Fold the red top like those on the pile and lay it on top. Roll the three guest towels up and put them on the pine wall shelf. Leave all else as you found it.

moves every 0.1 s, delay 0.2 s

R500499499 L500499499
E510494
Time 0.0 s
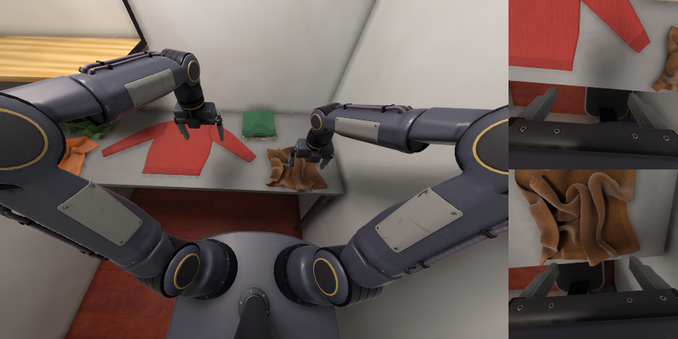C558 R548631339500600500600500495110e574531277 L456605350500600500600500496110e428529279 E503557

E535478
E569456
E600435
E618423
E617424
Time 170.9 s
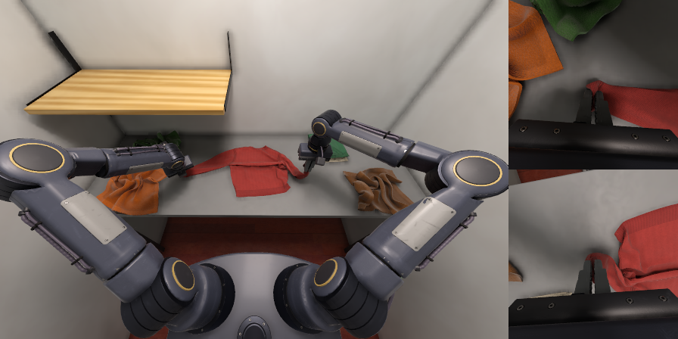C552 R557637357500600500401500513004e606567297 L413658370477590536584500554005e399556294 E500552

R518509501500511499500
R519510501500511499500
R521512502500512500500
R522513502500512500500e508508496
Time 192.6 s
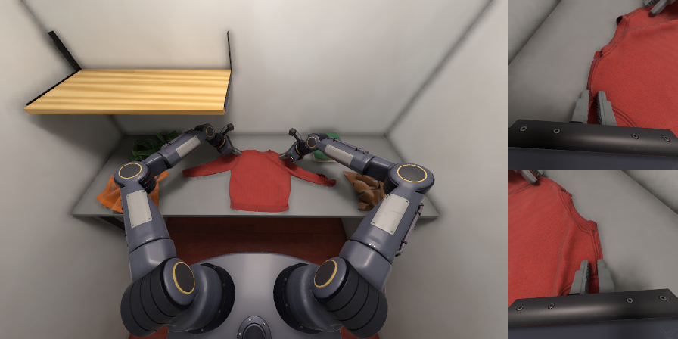C552 R534661398450579536557499582013e605595313 L479661404557579523537500407013e405606324 E500552

R500502498500500500494 L500502498500500500494
R500502498500500500494 L500502498500500500494
L499502499500500500495
hold
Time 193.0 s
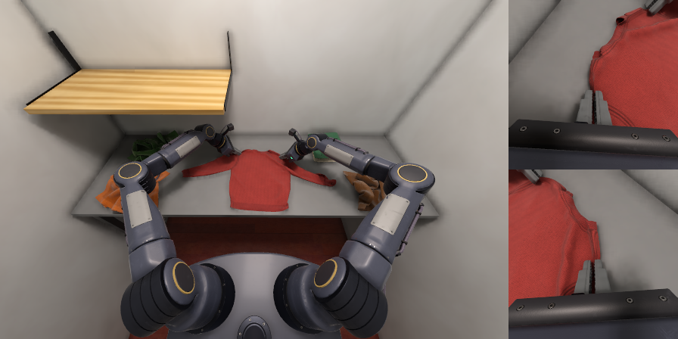C552 R534661397449578536557499582005e605595313 L480661404558579523537500407003e405606324 E500552

L499502499
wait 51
R500498500 L499498500
R500494501 L499493502
R500492502 L500491503
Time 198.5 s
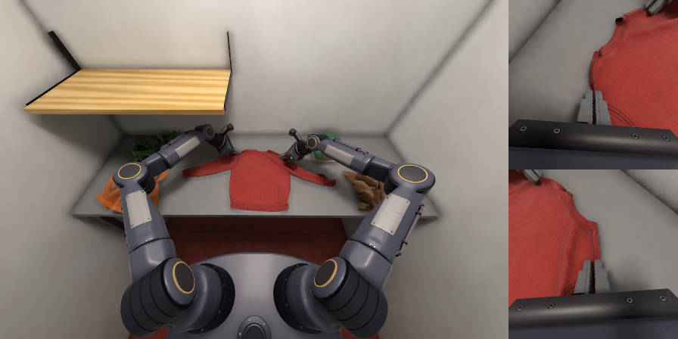C552 R534660397449578536557500582004e605595313 L479661404558579522537500407002e405606324 E500552

R500492503500500500495 L500491503
R500494504500498500500 L500495503
R500497505500496500500 L500497504
R500499505500495500500 L499499504
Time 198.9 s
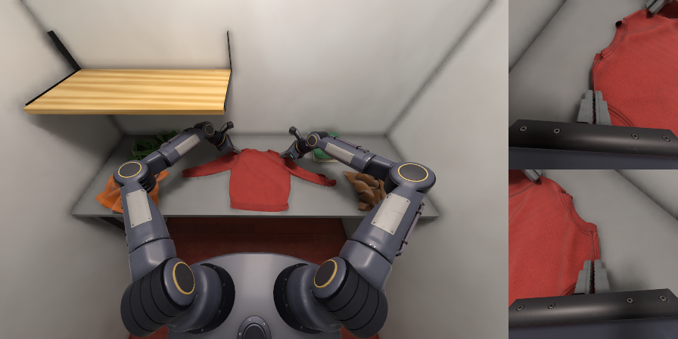C552 R534658399450579536557500582004e604594313 L479658405557579522537500407002e406605324 E500552

R500499506500495500500 L498499504500501500500
R500499508500495500500 L497499505
R500499509500495500500 L497499505
R501499509500495500500 L497499506
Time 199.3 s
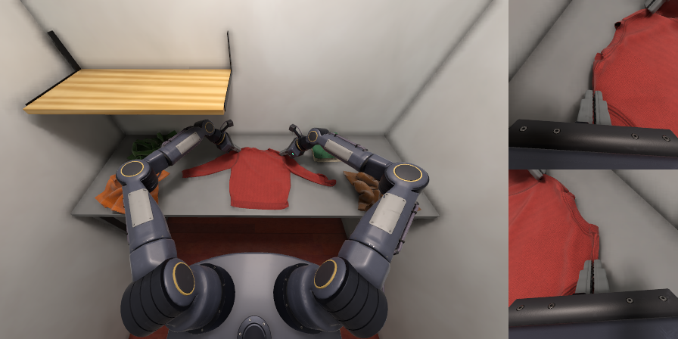C552 R534658402447579531550500586002e603598316 L479658407558579522536499407002e408606325 E500552

R502499510500495499500 L497499506501501500500
R501499511500495500500 L496499506
R501499512500494500500 L495500506500501500500
R502499513501494500500 L494500507
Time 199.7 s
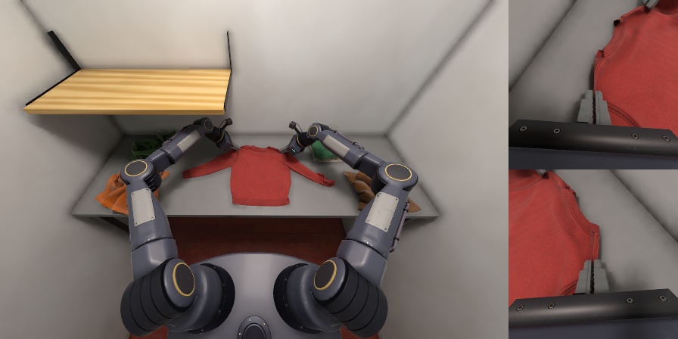C552 R534658405445579528545500589002e599601319 L478657410558579522535500406002e410606326 E500552

R502500514501495500500 L494499508500501501500
R502500515500495500500 L494499508
R502499514500495499500 L494499508
R501499509
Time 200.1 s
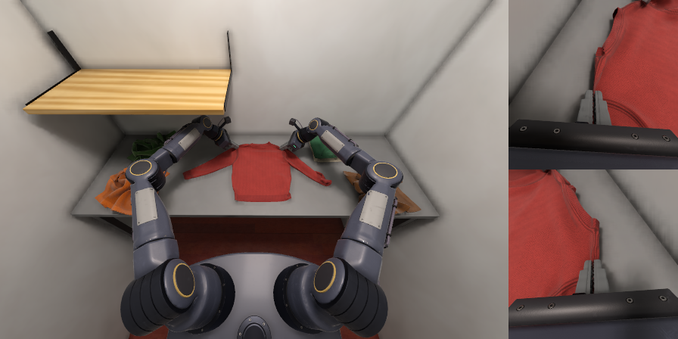C552 R535658411443579523538500593002e592605324 L476657413558579521534500406002e413607328 E500552

L498499501
hold
hold
hold
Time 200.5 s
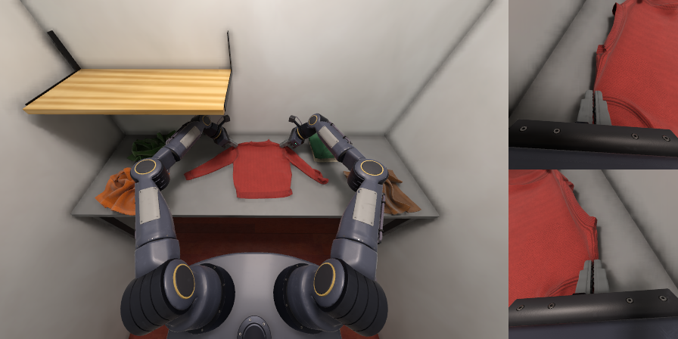C552 R535658415443579521534500594002e588606326 L474658415558579521534500406002e415607328 E500552

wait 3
R502500499 L501500499
R504501499 L503501499
R505502499 L504502499
R505503498 L503503498
R504503498 L503503498
